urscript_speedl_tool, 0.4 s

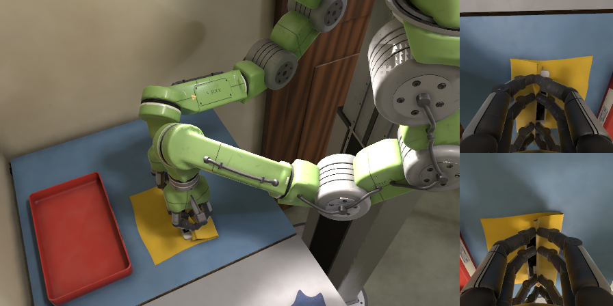R -130 777 583, 1 100 1, 92 -1 40, 0, tips 18 -6 147, 18 8 146, -18 9 147, -18 -6 147. L -84 777 479, 1 100 0, -92 1 -40, 0, tips 18 2 146, 18 -7 147, -18 -8 147, -18 6 147. Base. Camera 820, 1 75 66, 100 -1 0

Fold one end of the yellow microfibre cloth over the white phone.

speedl(in_tool([0.000, -0.012, 0.027, 0.00, 0.00, 0.00]), a=5) # right
rq_move(255) # right
set_thumb([0.000, -0.092, 0.039]) # right
set_index([0.000, 0.104, 0.057]) # right
set_middle([0.000, 0.103, 0.059]) # right
set_ring([0.000, -0.109, 0.062]) # right
speedl(in_tool([0.000, 0.012, 0.028, 0.00, 0.00, 0.00]), a=5) # left
rq_move(255) # left
set_thumb([0.000, 0.093, 0.041]) # left
set_index([0.000, -0.104, 0.059]) # left
set_middle([0.000, -0.108, 0.060]) # left
set_ring([0.000, 0.111, 0.062]) # left
set_base([0.000, 0.000, 0.000])
